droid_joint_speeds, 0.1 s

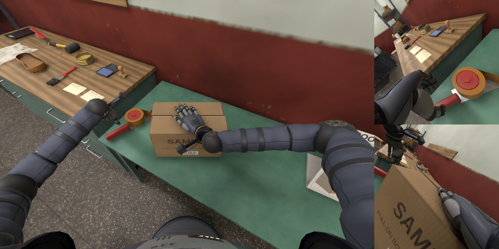R joints 66 31 -103 109 -5 -56 90, 531 5 911, 38 18 -91, 82 39 42, 30, tips 52 106 73, 27 146 94, 4 155 100, -18 146 97, -40 123 84. L joints 33 43 -37 88 20 -74 73, 612 363 878, 10 -11 -99, -74 -67 0, 45, tips 15 -17 124, 21 -77 125, 4 -77 125, -12 -78 121, -27 -80 110. Torso joints 757. Base. Head 0 52. Camera 122 0 1462, 62 0 -79, 0 -100 0

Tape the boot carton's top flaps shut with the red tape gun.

[0.00, 0.00, 0.00, 0.01, 0.00, -0.01, 0.00, 0.68, -0.013, 0.008, 0.002, 0.000, 0.000, 0.000, 0.010, 0.000, 0.010, 0.000, -0.031, 0.032, 0.000, 0.000, 0.000, 0.00, 0.01, 0.00, 0.01, 0.00, 0.00, 0.00, 0.52, 0.000, 0.000, 0.000, 0.000, 0.000, 0.000, 0.000, 0.000, 0.000, 0.000, 0.000, 0.000, 0.000, 0.000, 0.000, 0.000, 0.000, 0.000, 0.00, 0.00, 0.00]
